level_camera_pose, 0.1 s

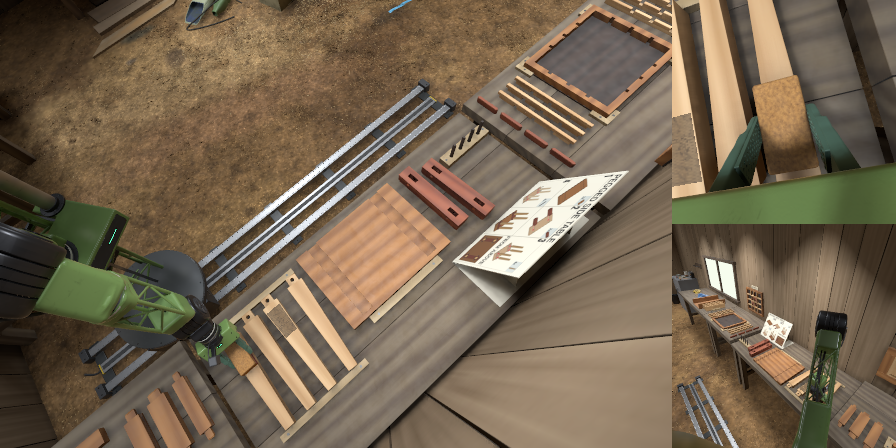R -432 1111 20, 35 85 -41, -76 0 -65, 54. Base. Camera 1157, -12 92 37, 99 13 0
R392778255535585459424500435054 B500500500

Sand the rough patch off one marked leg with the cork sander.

R385779263534585460424500435044
